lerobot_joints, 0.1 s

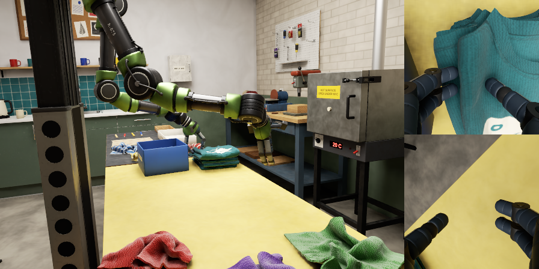R joints 17 17 64 63 -71 80, 640 -248 965, 31 25 -92, -40 -84 -36, 56, tips 0 -37 146, 12 36 147, -12 36 147. L joints 20 -14 89 35 -30 136, 444 311 876, 20 0 -98, 98 -1 20, 32, tips 0 25 146, 12 -24 147, -12 -24 146. Torso joints 836. Base. Camera 270 -1244 1227, 13 98 -17, 99 -14 -4
{"right_j1.pos": 17.1, "right_j2.pos": 17.3, "right_j3.pos": 64.4, "right_j4.pos": 63.3, "right_j5.pos": -71.0, "right_j6.pos": 79.6, "right_grip.pos": 45, "right_thumb_x.pos": 0.0, "right_thumb_y.pos": -37.2, "right_thumb_z.pos": 145.6, "right_index_x.pos": 11.5, "right_index_y.pos": 36.1, "right_index_z.pos": 146.8, "right_middle_x.pos": -11.5, "right_middle_y.pos": 36.1, "right_middle_z.pos": 146.7, "left_j1.pos": 20.4, "left_j2.pos": -14.4, "left_j3.pos": 89.5, "left_j4.pos": 34.8, "left_j5.pos": -29.8, "left_j6.pos": 135.8, "left_grip.pos": 25, "left_thumb_x.pos": 0.0, "left_thumb_y.pos": 25.2, "left_thumb_z.pos": 145.9, "left_index_x.pos": 11.5, "left_index_y.pos": -24.2, "left_index_z.pos": 146.7, "left_middle_x.pos": -11.5, "left_middle_y.pos": -23.7, "left_middle_z.pos": 146.4, "t1.pos": 835.9, "forward.pos": 0.0, "left.pos": 0.0, "turn_left.pos": 0.0}

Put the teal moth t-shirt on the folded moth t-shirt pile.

{"right_j1.pos": 17.1, "right_j2.pos": 17.3, "right_j3.pos": 64.4, "right_j4.pos": 63.3, "right_j5.pos": -71.0, "right_j6.pos": 79.6, "right_grip.pos": 44, "right_thumb_x.pos": 0.0, "right_thumb_y.pos": -36.9, "right_thumb_z.pos": 145.6, "right_index_x.pos": 11.5, "right_index_y.pos": 36.6, "right_index_z.pos": 146.6, "right_middle_x.pos": -11.5, "right_middle_y.pos": 37.0, "right_middle_z.pos": 146.6, "left_j1.pos": 20.5, "left_j2.pos": -14.3, "left_j3.pos": 88.7, "left_j4.pos": 35.6, "left_j5.pos": -29.3, "left_j6.pos": 134.7, "left_grip.pos": 25, "left_thumb_x.pos": 0.0, "left_thumb_y.pos": 25.2, "left_thumb_z.pos": 145.9, "left_index_x.pos": 11.5, "left_index_y.pos": -24.3, "left_index_z.pos": 146.6, "left_middle_x.pos": -11.5, "left_middle_y.pos": -23.6, "left_middle_z.pos": 147.2, "t1.pos": 835.9, "forward.pos": 0.0, "left.pos": 0.0, "turn_left.pos": 0.0}
